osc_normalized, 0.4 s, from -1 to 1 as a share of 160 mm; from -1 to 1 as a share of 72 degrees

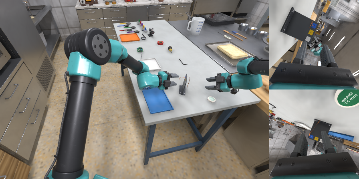R 739 -226 98, 35 71 -61, -87 -1 -50, 40. L 692 -24 120, 57 -81 -16, 28 0 96, 40. Camera 48 24 625, 68 21 -70, 29 -96 0

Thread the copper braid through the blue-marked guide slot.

[-0.182, 0.000, 0.228, 0.000, 0.000, 0.000, 0.15, -0.079, 0.084, 0.114, 0.007, 0.192, 0.011, 0.15]
